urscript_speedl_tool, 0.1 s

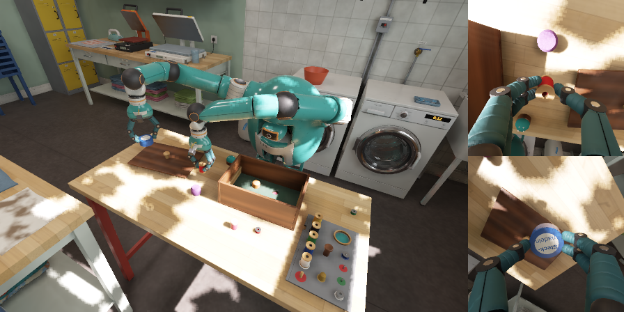R -345 498 812, 0 100 0, -93 0 -36, 48, tips 0 -33 145, 12 32 146, -12 33 146. L -112 589 745, 3 100 -1, -95 3 33, 18, tips 0 19 145, 12 -15 146, -12 -18 146. Base. Camera 679, 2 58 81, 100 -3 0

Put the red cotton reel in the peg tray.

speedl(in_tool([0.167, -0.172, 0.001, 0.00, 0.00, 0.00]), a=5) # right
rq_move(188) # right
set_thumb([0.000, 0.000, 0.000]) # right
set_index([0.000, 0.000, 0.000]) # right
set_middle([0.000, 0.000, 0.000]) # right
speedl(in_tool([0.089, -0.154, -0.151, 0.00, 0.00, 0.00]), a=5) # left
rq_move(248) # left
set_thumb([0.000, 0.000, 0.000]) # left
set_index([0.000, 0.000, 0.000]) # left
set_middle([0.000, 0.000, 0.000]) # left
set_base([0.000, 0.000, 0.00])
